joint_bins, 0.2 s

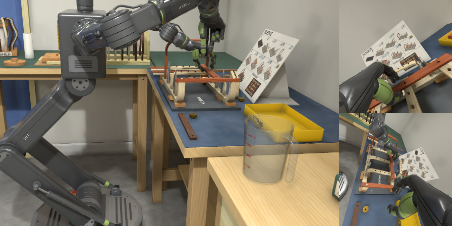R joints 123 71 -98 96 123 -81 -32, 435 -313 1081, 0 0 -100, 49 87 0, 36, tips 15 21 124, 24 73 125, 6 73 125, -10 40 66, -21 39 60. L joints 95 22 -95 112 33 -86 96, 532 1 958, 38 -4 -92, -92 -1 -38, 28, tips 15 -24 125, 23 -67 126, 6 -67 125, -10 -42 56, -22 -41 51. Torso joints 343. Base. Camera 120 -1477 1264, 16 93 -33, 99 -16 4

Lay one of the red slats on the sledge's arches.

128 128 128 128 128 128 128 97 128 128 128 128 128 128 128 128 128 128 128 128 128 128 128 141 136 134 132 144 133 118 102 128 129 128 128 126 128 128 126 128 128 129 132 128 130 131 128 128 128 128
